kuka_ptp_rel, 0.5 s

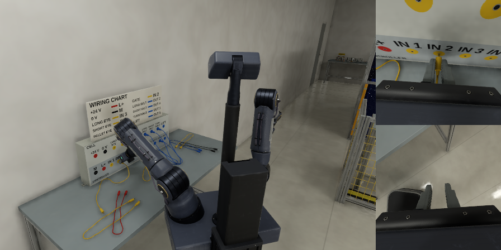R joints -52 18 -96 107 -152 -51 111, 405 -407 254, 37 8 -93, 20 -98 0, 26. L joints 26 50 15 85 71 -39 -76, 644 427 85, 54 46 -71, 64 -77 0, 12. Torso joints 532. Base. Camera -791 371 890, 90 -24 -37, -25 -97 2

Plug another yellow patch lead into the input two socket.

R: PTP_REL {A1 0.38, A2 0.14, A3 0.45, A4 -0.12, A5 0.06, A6 -0.01, A7 0.10}
L: PTP_REL {A1 0.12, A2 1.50, A3 -0.45, A4 -3.22, A5 -0.25, A6 0.95, A7 -0.99}
L: GRIP(0.2)
SET_base({forward -0.3, left -0.2, turn_left 0.00})
